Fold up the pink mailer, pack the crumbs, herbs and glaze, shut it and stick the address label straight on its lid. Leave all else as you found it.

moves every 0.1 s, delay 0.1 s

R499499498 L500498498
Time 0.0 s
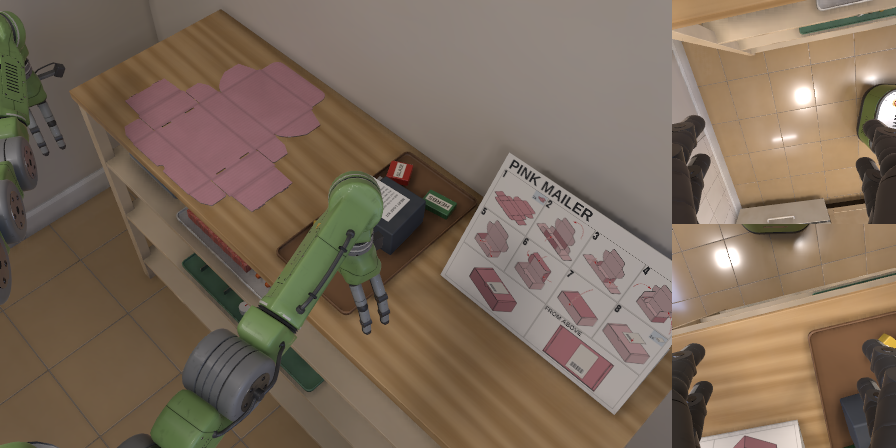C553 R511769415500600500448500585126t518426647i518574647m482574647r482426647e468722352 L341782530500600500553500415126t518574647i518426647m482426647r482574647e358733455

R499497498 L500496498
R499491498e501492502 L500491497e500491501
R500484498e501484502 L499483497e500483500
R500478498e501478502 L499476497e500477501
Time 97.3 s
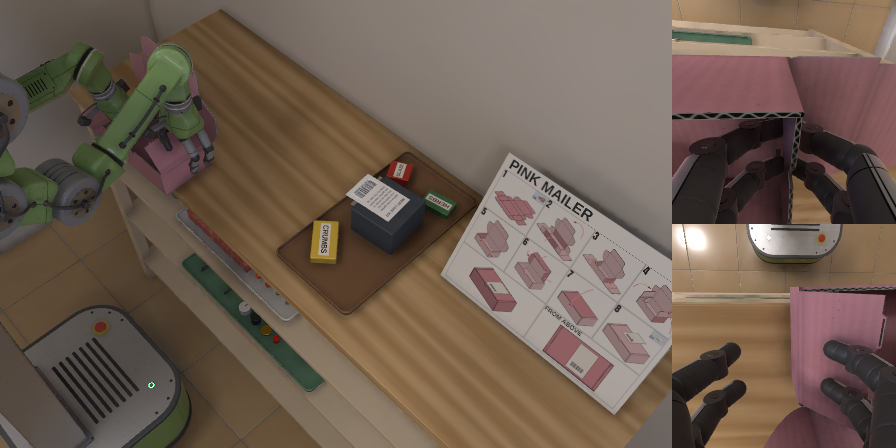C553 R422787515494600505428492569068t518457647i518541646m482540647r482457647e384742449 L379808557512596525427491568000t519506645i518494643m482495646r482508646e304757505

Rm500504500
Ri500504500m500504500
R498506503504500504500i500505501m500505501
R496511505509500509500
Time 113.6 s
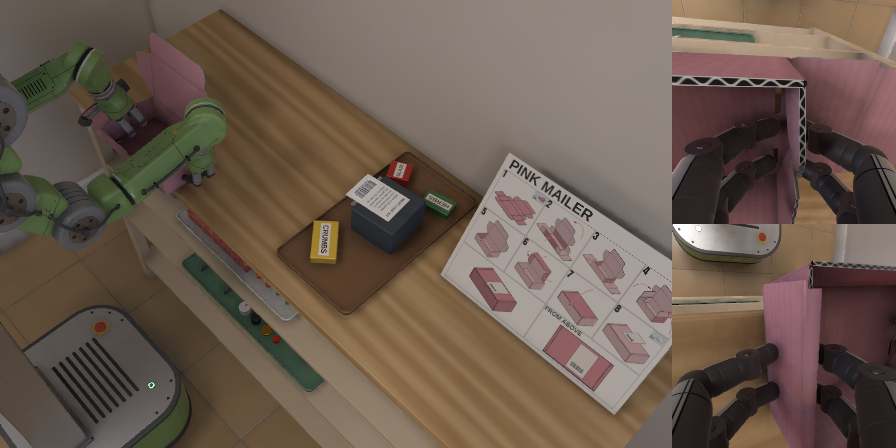C553 R419804517467589532437455562017t518489643i518522647m482521647r482488643e385753445 L379808557514596525427493568008t519514646i518489645m482486647r482514647e304757505

R500500503489499488500t500507496i500470485m500470485r500517492
R500502502487500487500t500509496r500519491 Li500488506
R500504501487500487500t500512495r500521490 Li500487506
R500507501487500486500t500513494r500522489
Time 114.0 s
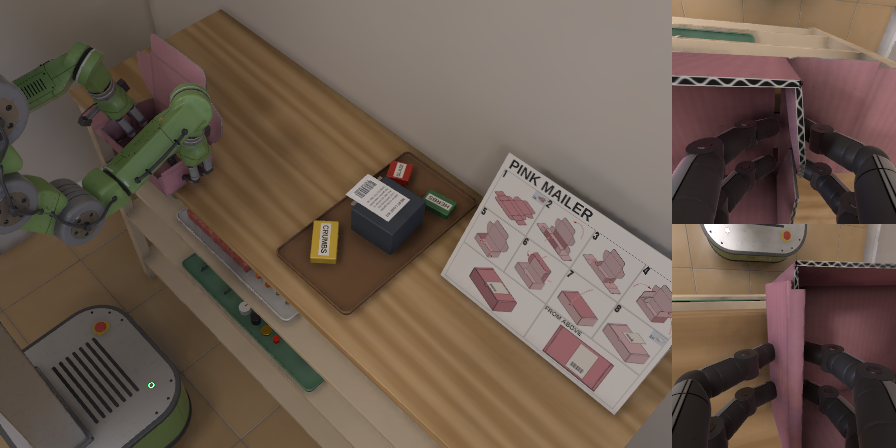C553 R419804518481597518431474567015t518487644i518518645m482518645r482487644e384752447 L379807557514596525427493568010t519515647i518489646m482486647r482514647e304757505

R500509501486500486500t500514493i500473487m500473487r500524487 Lt500499500i500486505
R500511501487500488500t500516492r500526486 Li500486505
R501512500489500490500i500472487m500472486r500527485 Li500486505
R502512499491500492500t500519491r500529484 Lt500499500i500485505
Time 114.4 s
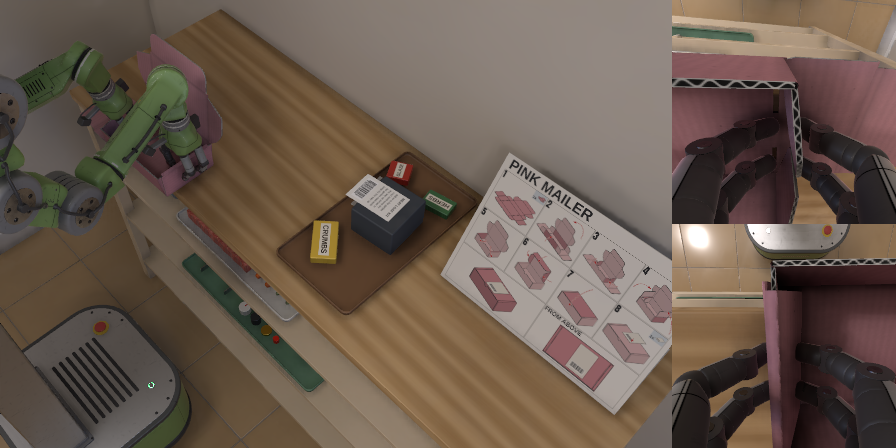C553 R418805519500600501429499570014t518485644i518515642m482515643r482485644e383751451 L379807557514596526427493568011t519515647i518488646m482486647r482514647e304757505

R502509499493500494500t500520490i500472488m500472487r500531483
R503503498t500522489i500472487m500471487r500532482 Li500485505
R503500498497499498500t500523488i500471486m500471485r500534480
Rt500523487i500469484m500469484r500535479 Li500484506
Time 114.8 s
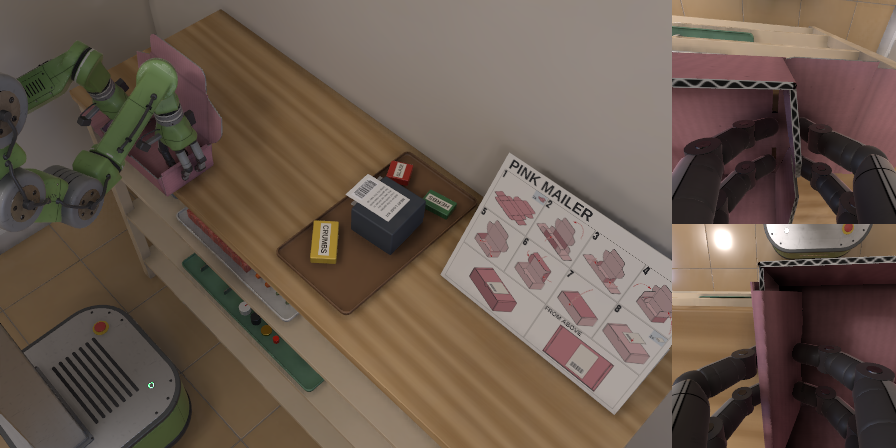C553 R418804519507600494429509570014t518484645i518514642m482514642r482484645e383750453 L379807557514596526427493568011t519514647i518488646m482486647r482514647e304757505

Rt500524487i500468483m500468483r500536478 Li500484506
R502501498498500498500t500525486i500467482m500467482r500537477 Li500483506
Ri500466481m500466481r500537476
Rt500513494i500482492m500482492r500521490
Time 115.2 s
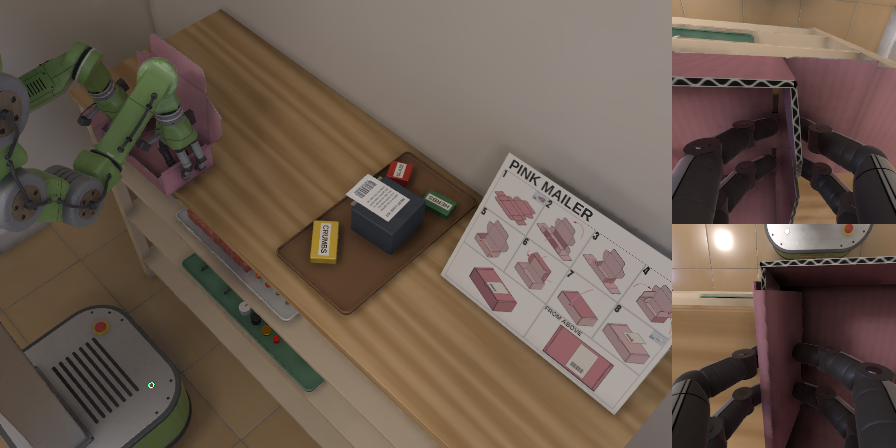C553 R418804519507600494429510570014t518484645i518514642m482514642r482484645e383750453 L379807557514596525427493568011t519514647i518488646m482486647r482514647e304757505

Rt500499500i500499500m500499500r500500501 Li500482506
Ri500501500m500501500r500499500
Rt500499500i500501500m500501500r500499499
Rt500498500i500501500m500501500r500498499 Li500481506
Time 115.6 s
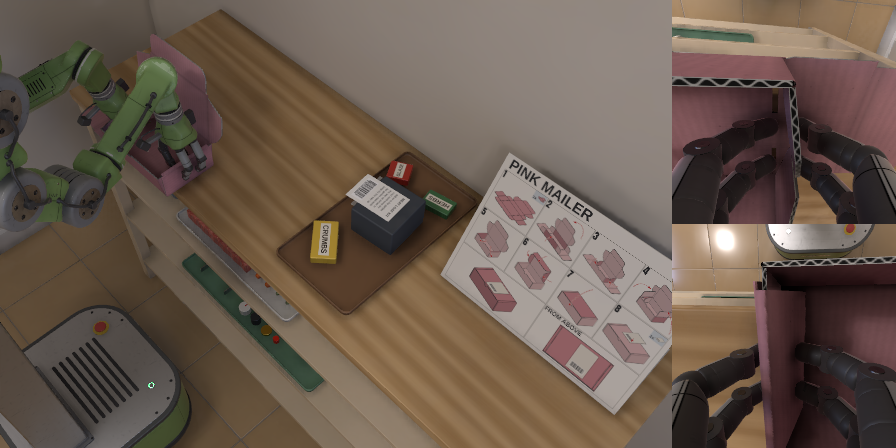C553 R418804519508599493429511569018t518482645i518517643m482516643r482482646e383750453 L379807557514596525427493568011t519514647i518487646m482486647r482514647e304757505

Rt500497500i500501500m500501500r500497500
Rt500493501i500508502m500508502r500492501
Rt500493501i500511503m500511503r500492501
Rt500494501i500513504m500513504 Li500480507
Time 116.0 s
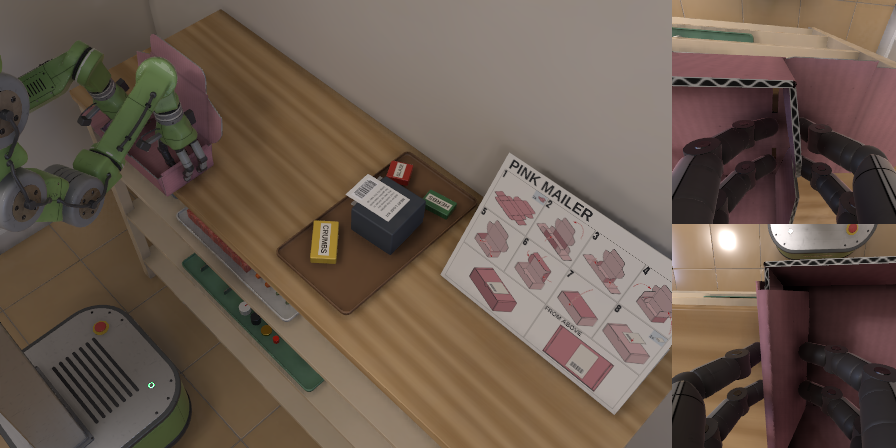C553 R419804519508599492429512569029t518477646i518522644m482522644r482477646e383750454 L379807557514596525427493568010t519514647i518487646m482486647r482514647e304757505

R501501500i500511503m500510502r500496500
R500501501502500502500t500498500i500508502m500507502r500498500 Li500479507
R498502502507500507500i500503501
R498504502508500508500t500499500i500497500 Li500478507
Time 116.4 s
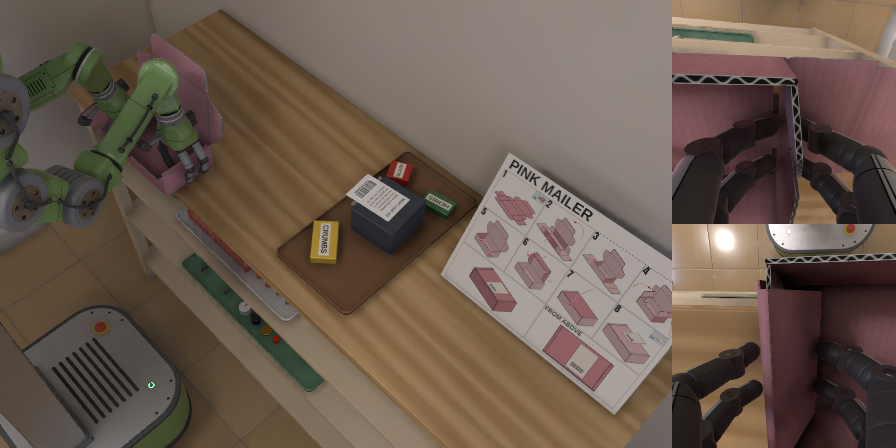C553 R419804519506600495429508569046t518473646i518535647m482534647r482472646e383750453 L379807557514596525427493568010t519514647i518488646m482486647r482514647e304757505

R500505501i500495499m500499500
R503505498i500495499m500496499 Li500477507
R505505496i500495499m500494499
R507504494m500494499 Li500476507
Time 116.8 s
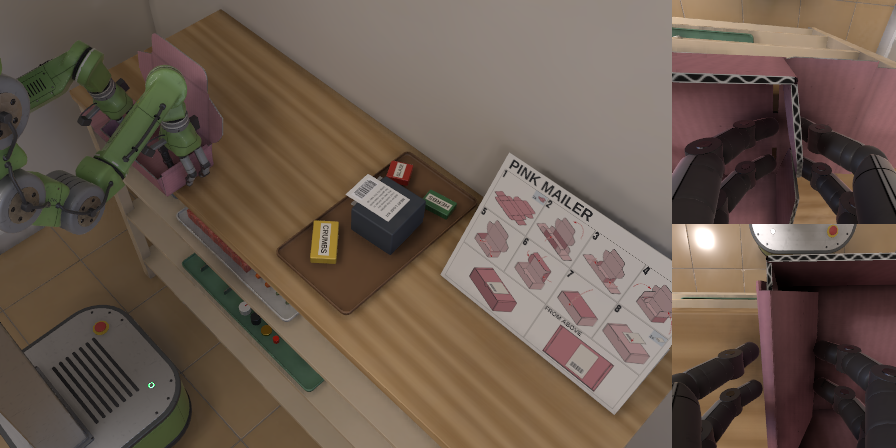C553 R419806519500600500428500570044t518472646i518533647m482533647r482472646e383751451 L379807557514596525427493568010t519514647i518488646m482486647r482514647e304757505

R508503493i500495499m500494499 Li500476506
R508503493i500493499m500493499 Li500476506
R509503492i500491499m500490499
R508503493i500488499m500487498
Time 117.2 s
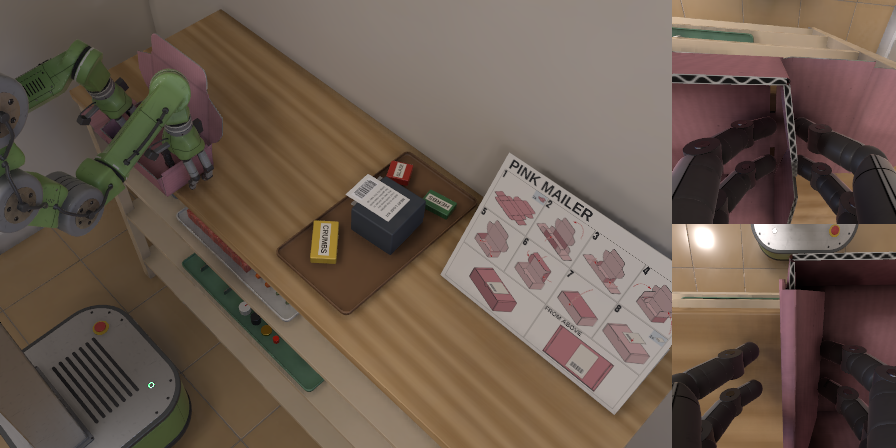C553 R420807517500600501428499570049t518472646i518537647m482537647r482472646e383751450 L379807557514596525427493568013t519514647i518485647m482486647r482514647e304757505

R507503494i500486498m500484498
Ri500484498m500483497
Ri500483498m500481497 Li500482505
Ri500481497m500480496 Li500483505
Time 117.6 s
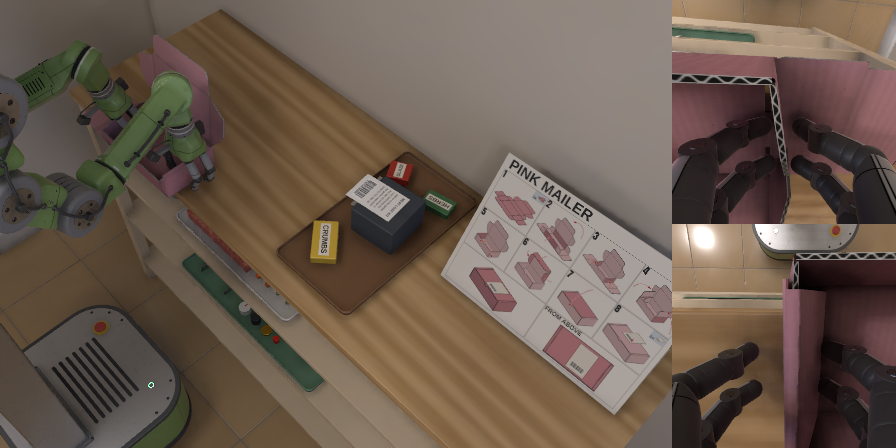C553 R421807516499600501428499570049t518472646i518537647m482536647r482472646e383752449 L379807557514596525427493568016t519514647i518481647m482486647r482514647e304757505

Ri500481497m500479496 Li500485505
Ri500481496m500479495 Li500486505
Ri500481496m500479495 Li500488505
Ri500481496m500479495 Li500490505
